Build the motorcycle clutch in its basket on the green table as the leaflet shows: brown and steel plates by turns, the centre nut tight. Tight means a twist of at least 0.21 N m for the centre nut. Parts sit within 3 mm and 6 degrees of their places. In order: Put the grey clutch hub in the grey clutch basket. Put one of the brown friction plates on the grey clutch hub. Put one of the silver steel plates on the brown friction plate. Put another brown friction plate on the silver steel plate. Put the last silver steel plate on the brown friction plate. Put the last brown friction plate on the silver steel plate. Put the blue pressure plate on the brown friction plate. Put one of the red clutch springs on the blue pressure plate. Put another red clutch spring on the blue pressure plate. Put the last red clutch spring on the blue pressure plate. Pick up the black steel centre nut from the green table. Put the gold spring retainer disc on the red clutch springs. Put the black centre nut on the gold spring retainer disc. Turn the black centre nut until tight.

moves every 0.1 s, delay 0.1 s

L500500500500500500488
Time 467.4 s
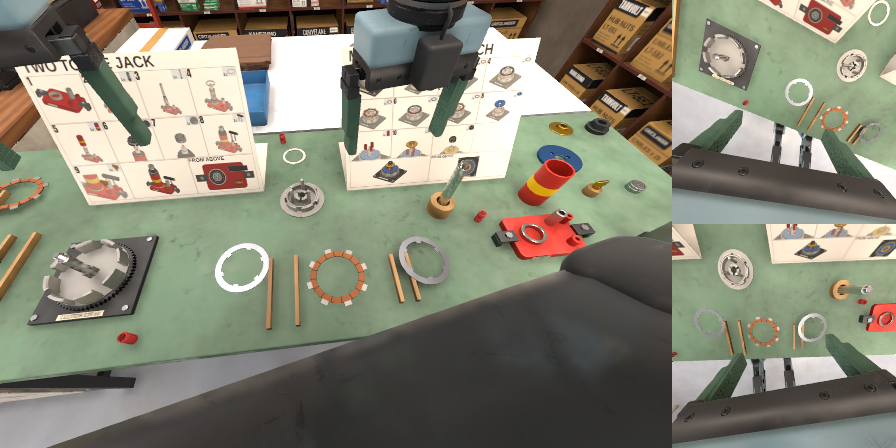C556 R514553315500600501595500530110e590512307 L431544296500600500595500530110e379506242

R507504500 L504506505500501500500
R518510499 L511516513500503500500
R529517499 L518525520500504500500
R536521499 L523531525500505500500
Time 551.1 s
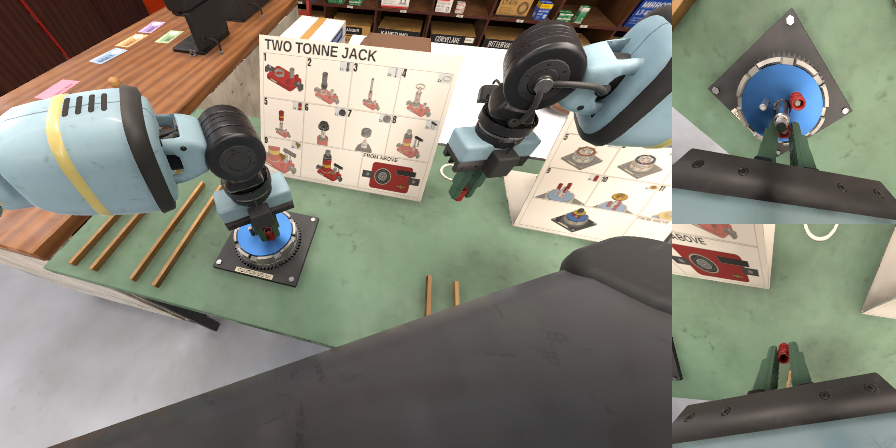C556 R553590323500600500599500513015e622536290 L463606309501600499590500543015e400535269

L500500500500500500506
hold
hold
R497500500 L500498500
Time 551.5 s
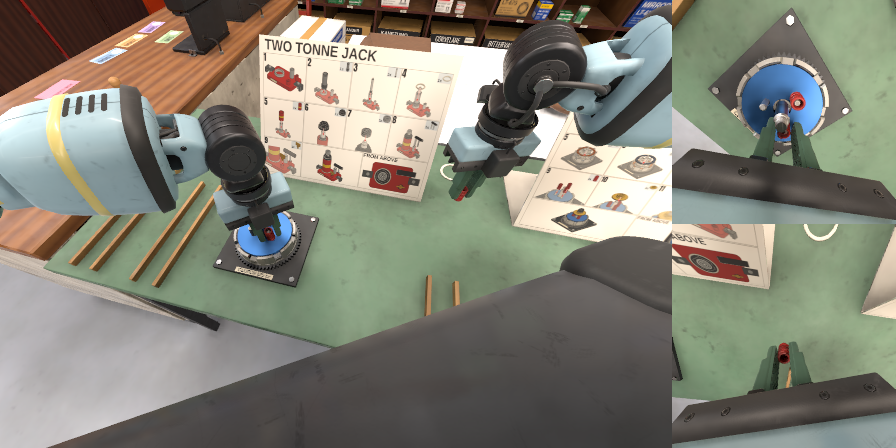C556 R553590323500600500599500513015e622536290 L463606309501600499590500543021e400535269

R483500498500504500500 L500486500
R467499496500510500500e479493521 L500473500e499493499
R455499495500514500500e468491528 L498464501e498480497
R448500495500516500500e461492532 L493464503500501500500
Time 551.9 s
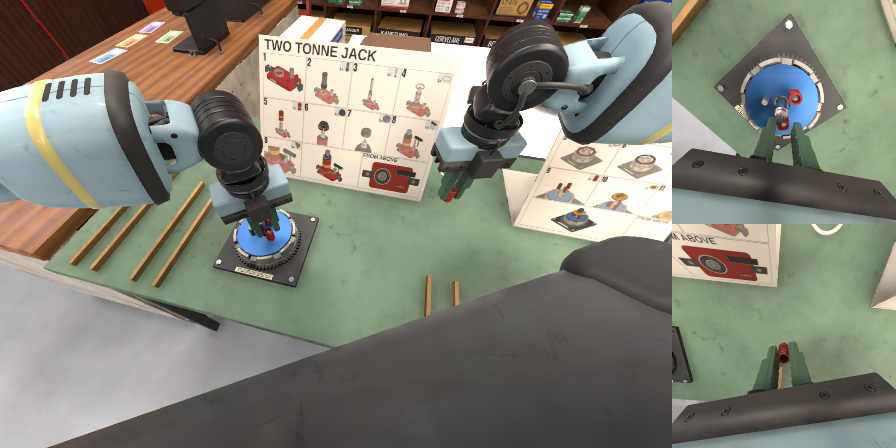C556 R546590322500600500600500506015e617535295 L463600309500600500590500543021e399533269

R445501493500516501500 L479473512500502500500
R445500493500516501500 L465486520500503500500
R445499494500517500500 L458497523500504500500
R445499494500517500500e448494521 L457504523500504501500
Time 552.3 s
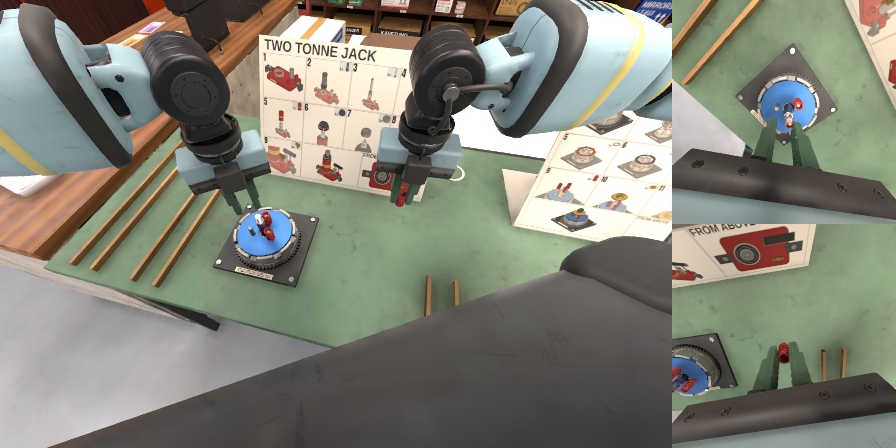C556 R522590319500600500598500481015e598532308 L454589314501600500591500541021e395527265

R445500494500517500500e447493517 L457508524500503501500
R445500494500517501500 L458509524500503500500
R445500494500516501500 L457510523500503500500e495508498
R445500494501516500500 L458510523500503500500e498505499
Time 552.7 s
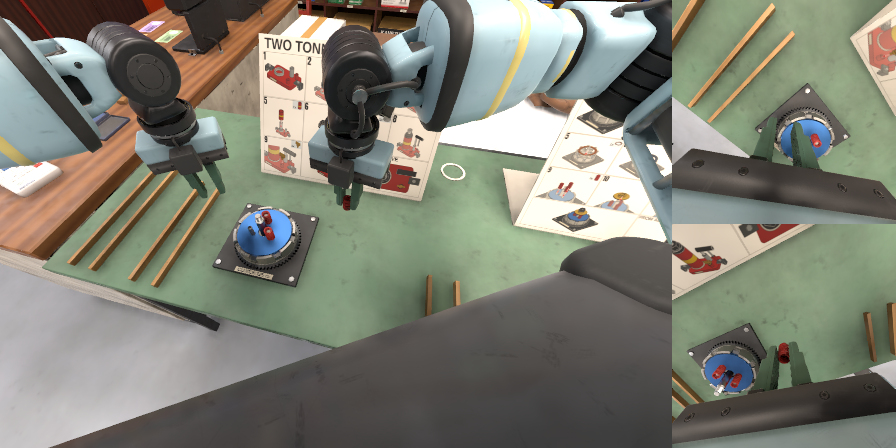C556 R498589317500600500590500456015e574530316 L436591325500600499593500536021e391530263

R445500494501517500500 L458511523500504501500
R445500494500517501500 L458511523501504501500
R446500494500516501500 L460510523501503500500
R449500494501515500500 L463509521500503500500
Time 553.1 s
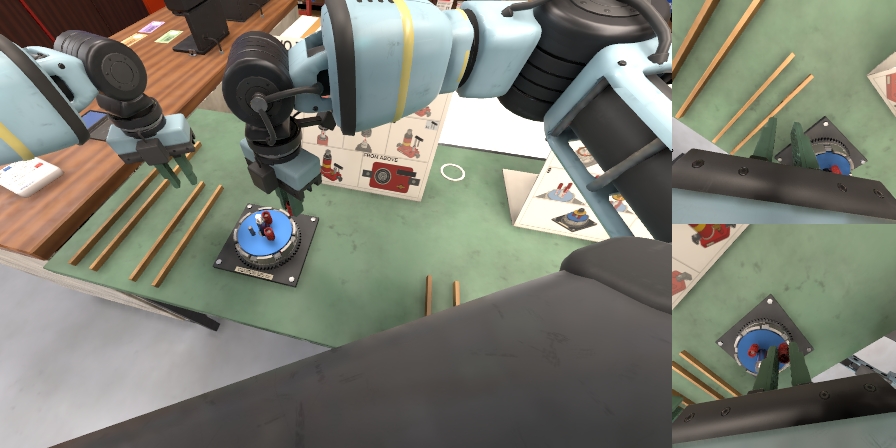C556 R473589314500600500576500435015e550530316 L417596335500600499595500530021e391534263

R459500496501512500500 L470507516500503501500
R471500498500509501500 L479504512
R486500499500505501500 L490501507
hold
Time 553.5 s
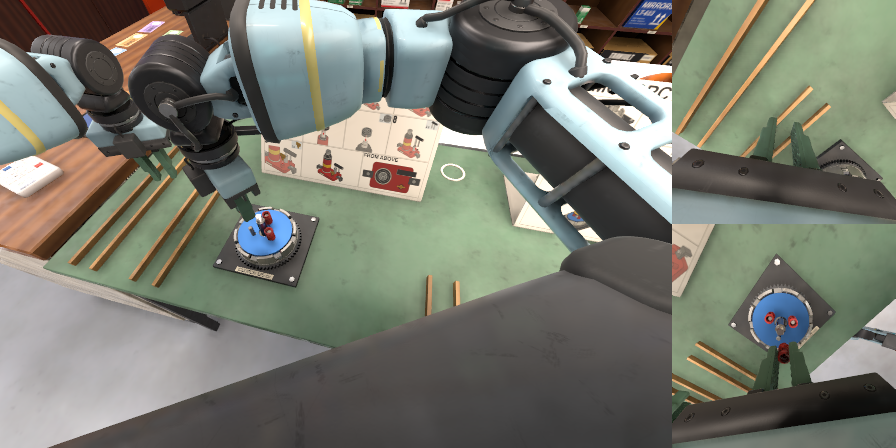C556 R455589312500600500562500422015e531531312 L403599343500600499596500527021e396538267

hold
hold
hold
hold
R500500500 L500500500
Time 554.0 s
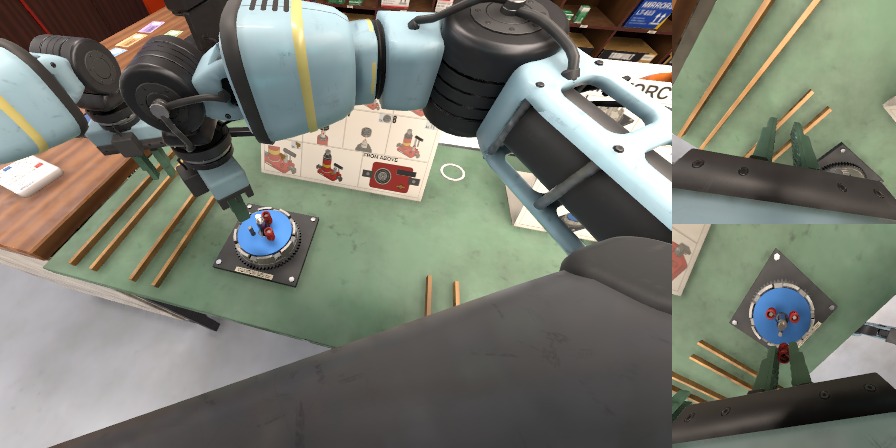C556 R454589312500600500561500421015e530531312 L402599343500600500596500527021e396539267

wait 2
R499510503501500500500
R498520506
R499523505
R500520501
